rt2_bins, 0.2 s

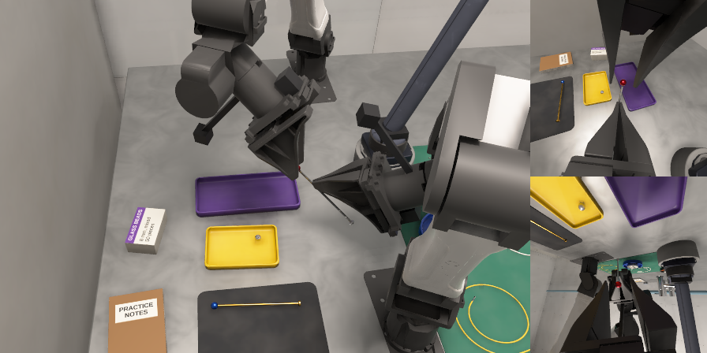R 180 86 123, -63 40 -67, -39 -90 -17, 36. L 143 108 104, 78 -31 -55, -45 -88 -14, 2. Camera 303 583 635, -11 -68 -72, -99 16 0

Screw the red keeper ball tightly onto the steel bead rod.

0 126 128 128 151 111 153 133 128 128 128 128 128 128 255
